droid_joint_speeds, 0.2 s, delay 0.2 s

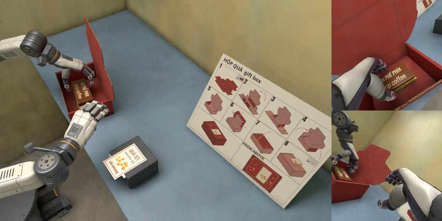R joints 28 19 -11 68 106 -53 -83, 672 -137 937, 44 64 -63, 36 52 77, 60, tips 15 9 125, 21 84 125, 4 84 126, -12 85 122, -28 87 109. L joints 27 13 -29 94 10 -75 42, 611 101 871, 3 -21 -98, -99 -13 0, 71, tips 15 -4 125, 21 -91 125, 4 -89 125, -12 -89 122, -27 -89 109. Torso joints 748. Camera 781 -718 1604, 14 64 -76, 98 -22 -1

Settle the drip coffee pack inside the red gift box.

[0.01, -0.03, 0.03, -0.04, 0.03, 0.01, -0.04, 0.37, 0.000, 0.000, 0.000, 0.000, 0.000, 0.000, 0.000, 0.000, 0.000, 0.000, 0.000, 0.000, 0.000, 0.000, 0.000, 0.01, 0.00, 0.00, 0.01, 0.00, -0.02, 0.00, 0.29, 0.000, 0.000, 0.000, 0.000, 0.000, 0.000, 0.000, 0.000, 0.000, 0.000, 0.000, 0.000, 0.000, 0.000, 0.000, 0.000]
